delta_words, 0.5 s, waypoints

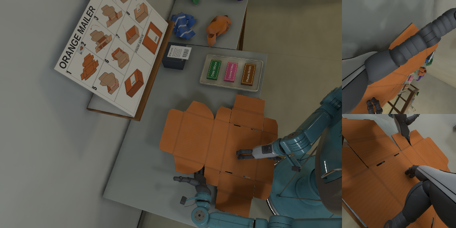R 173 1124 277, -5 100 1, -100 -5 8, 96, tips 16 -36 107, 21 130 107, 2 132 106. L -54 1023 257, 32 -39 86, 25 -85 -47, 96, tips 122 -1 32, 23 -126 114, 4 -127 121. Base. Camera 1906, -17 89 41, 98 18 0

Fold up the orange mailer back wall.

R left 1 down 13 near 10 tipright 1t500500500i500500500m505495504 L right 0 tipaway 0t500500500i500502501m499500500 B500499500
